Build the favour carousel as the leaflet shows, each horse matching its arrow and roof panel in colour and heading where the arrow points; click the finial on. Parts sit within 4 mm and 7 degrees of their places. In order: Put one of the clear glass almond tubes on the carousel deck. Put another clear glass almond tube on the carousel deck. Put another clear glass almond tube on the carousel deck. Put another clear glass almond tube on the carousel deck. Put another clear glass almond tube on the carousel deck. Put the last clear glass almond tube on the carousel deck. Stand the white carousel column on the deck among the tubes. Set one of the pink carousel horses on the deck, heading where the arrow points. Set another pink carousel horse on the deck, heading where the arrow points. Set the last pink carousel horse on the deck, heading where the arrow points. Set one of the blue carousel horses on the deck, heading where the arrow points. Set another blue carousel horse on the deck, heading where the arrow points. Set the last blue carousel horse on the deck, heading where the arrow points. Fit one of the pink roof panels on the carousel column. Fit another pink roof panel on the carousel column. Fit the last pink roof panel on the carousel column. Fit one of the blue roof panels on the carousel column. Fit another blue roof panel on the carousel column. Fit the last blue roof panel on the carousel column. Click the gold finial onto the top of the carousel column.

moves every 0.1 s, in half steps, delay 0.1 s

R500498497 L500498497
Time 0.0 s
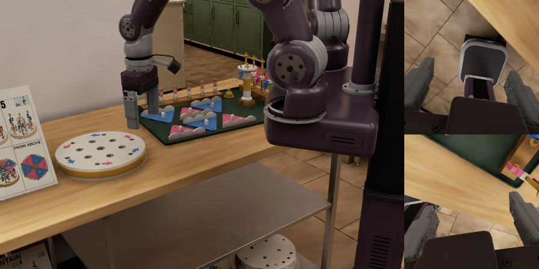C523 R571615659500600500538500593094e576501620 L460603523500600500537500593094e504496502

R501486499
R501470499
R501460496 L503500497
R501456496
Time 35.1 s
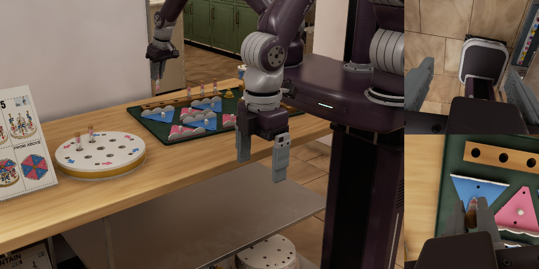C523 R453620674479596518565500576017e504520627 L526603453500600500443500582094e567496478

R446496376498472501500
R446498376498472501500
R448500375498472501500
R446502376498472501500
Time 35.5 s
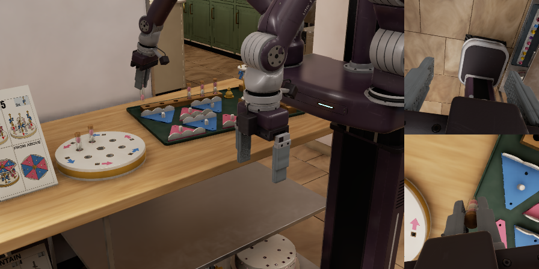C523 R441620647476596514548500588017e498516613 L526603453500600500443500582094e567496478

R446506376497472499500
R446512376497472499500
R447518377498472501500
R446522376499472503500
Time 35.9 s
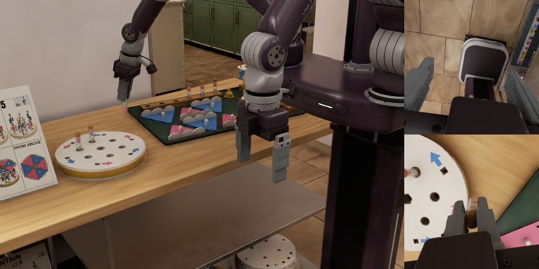C523 R429622620474596508529500596017e491518600 L526603453500600500443500582094e567495478

R446522376499474503500
R448520375498474501500
R450518378498472501500
R455514389498474501500
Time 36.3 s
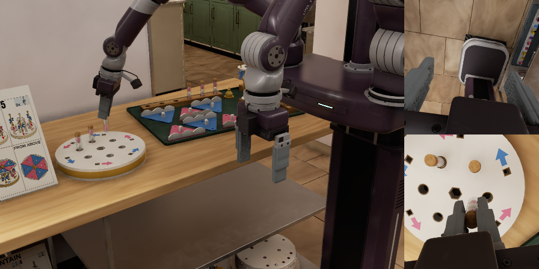C523 R419626596473596503512500599017e484525586 L526603453500600500443500582094e567495478

R462510408498480501500
R476504439498486501500
R489500471
R496498490499498503500
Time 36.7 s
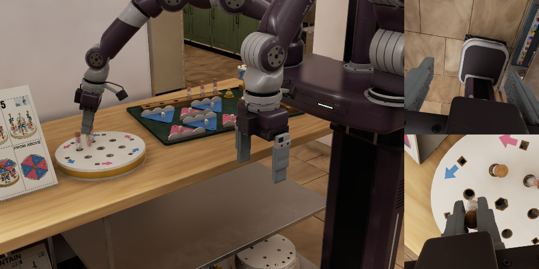C523 R409630573473596498495500600017e480533577 L526603453500600500443500582094e567495478

hold
hold
hold
hold
hold
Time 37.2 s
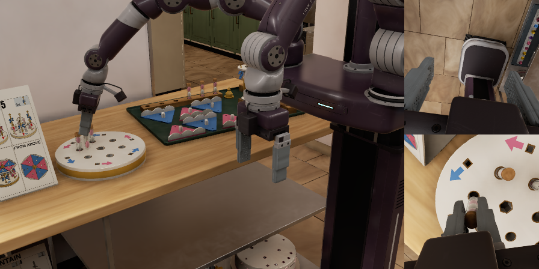C523 R408630572472596498494501600017e480533576 L526603453500600500443500582094e567495478

R504496500
hold
R504498500
hold
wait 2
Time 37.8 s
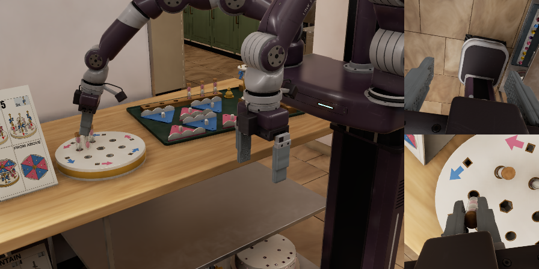C523 R409630572472596498494500600017e480533576 L526603453500600500443500582094e567495478

R502500499
R502504499
R502508499
R500508500
R499508498
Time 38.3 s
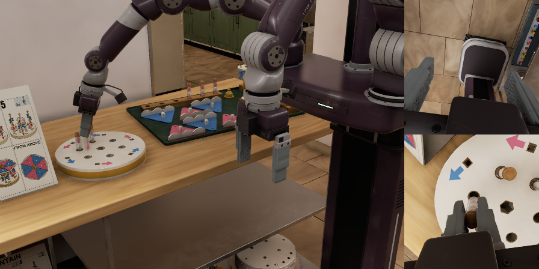C523 R408631572473596498494500600017e480534576 L526603453500600500443500582094e567495478

R502508499
R502508499
R502508499
R502506499
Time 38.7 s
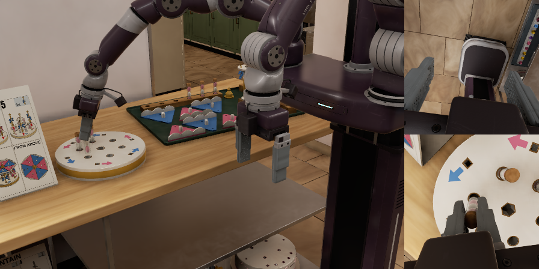C523 R408634572473596498494500600017e479537576 L526603453500600500443500582094e567495478

R503508501
R503508501
R503508501
R503508501
